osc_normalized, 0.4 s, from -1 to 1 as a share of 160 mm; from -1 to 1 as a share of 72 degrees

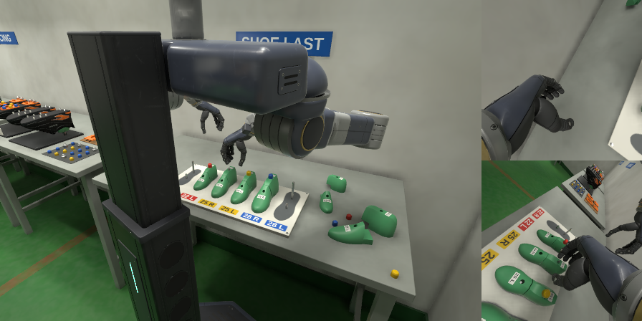R 303 140 118, 1 0 -100, -30 95 0, 37, tips 15 21 124, 21 72 126, 4 73 125, -13 71 122, -27 73 109. L 421 383 154, 0 0 -100, -94 34 0, 60, tips 15 -9 125, 21 -84 125, 4 -84 125, -12 -85 122, -28 -87 109. Base. Camera -311 -438 545, 67 59 -45, 66 -75 0

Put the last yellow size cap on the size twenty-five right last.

[-0.033, -0.684, 0.029, -0.002, 0.003, -0.008, 0.50, 0.008, 0.056, -0.007, -0.006, -0.048, -0.007, 0.000, -0.032, -0.001, 0.000, -0.012, 0.000, 0.001, -0.017, 0.005, 0.000, -0.005, 0.002, 0.000, 0.000, 0.000, -0.26, 0.000, 0.000, 0.000, 0.000, 0.000, 0.000, 0.000, 0.000, 0.000, 0.000, 0.000, 0.000, 0.000, 0.000, 0.000, 0.000, 0.000, 0.000]
